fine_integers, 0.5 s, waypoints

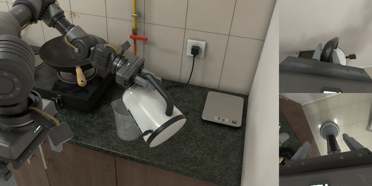R 387 31 471, 0 0 -100, 0 -100 0, 110. L 453 545 328, 97 -17 -20, -21 -96 -17, 25. Camera 665 -226 893, -26 75 -60, 94 33 0
38722,3079,47097,31403,8,-15,11000,45279,54546,32842,23909,-4246,19918,2470

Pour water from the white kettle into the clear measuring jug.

38561,2936,47154,31420,5,8,11000,44296,55143,33469,22722,-3855,20820,48
